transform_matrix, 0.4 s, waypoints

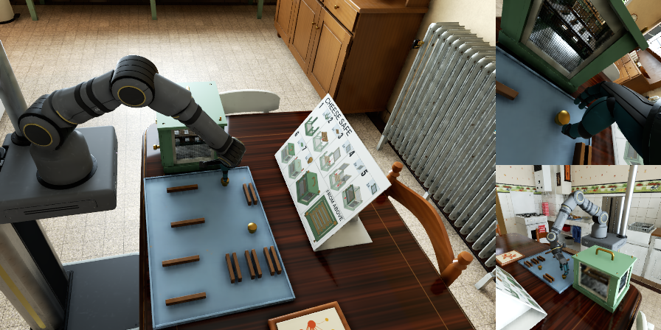R 503 32 64, 0 0 -100, 24 97 0, 42, tips 12 12 104, 18 66 105, 4 66 105. Base. Camera 311 -773 889, 23 69 -69, 97 -24 8
matrix: -0.970 0.243 -0.001 0.503 0.243 0.970 0.000 0.032 0.001 0.000 -1.000 0.064; gripper: 0.042; thumb: 0.012 0.012 0.104; index: 0.018 0.066 0.105; middle: 0.004 0.066 0.105
base: 0.000 0.000 0.000

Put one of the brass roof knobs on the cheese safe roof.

matrix: -0.970 0.243 0.004 0.503 0.243 0.970 0.001 0.033 -0.004 0.001 -1.000 0.032
